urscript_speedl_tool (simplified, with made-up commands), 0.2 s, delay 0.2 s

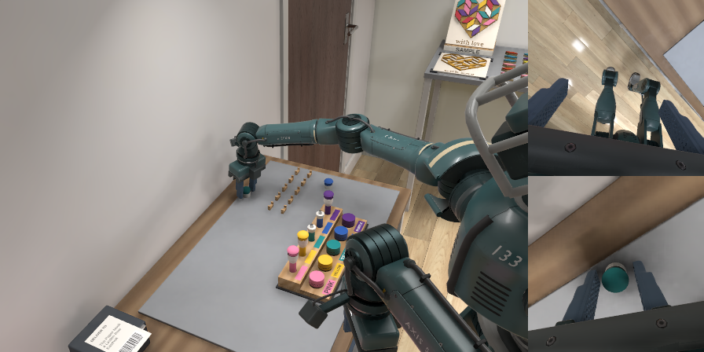R -79 885 1230, -9 99 10, 72 0 69, 41. L 127 626 443, 0 100 0, -12 0 99, 110. Base. Camera 913, -1 56 83, 100 3 0

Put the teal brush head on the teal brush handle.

right: speedl(in_tool([0.000, 0.003, 0.001, 0.00, 0.00, 0.00]), a=5)
right: rq_move(252)
left: speedl(in_tool([0.000, 0.000, 0.000, 0.00, 0.00, 0.00]), a=5)
left: rq_move(0)
set_base([0.000, 0.000, 0.00])
